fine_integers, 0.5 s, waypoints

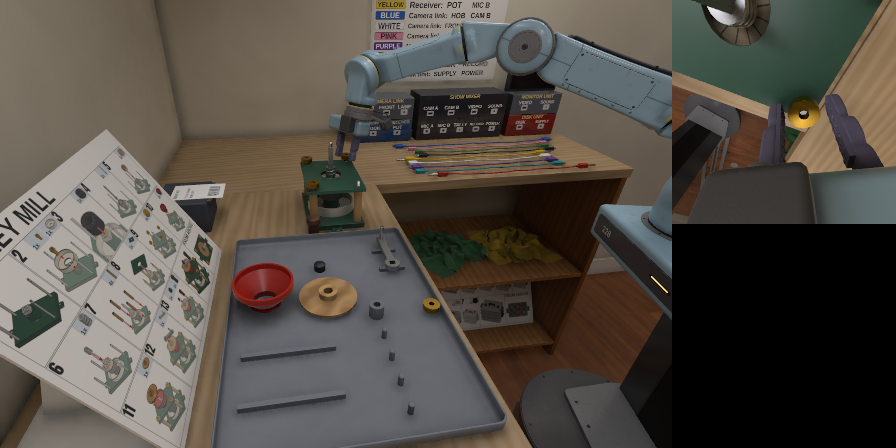R 754 -191 120, 15 17 -97, 75 -66 0, 36. Camera 710 713 451, 8 -86 -50, -100 -9 0
75363,-19133,12030,-27641,-12464,-3150,3640

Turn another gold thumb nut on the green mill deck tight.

75235,-19745,12018,-24846,-16801,-2839,2340
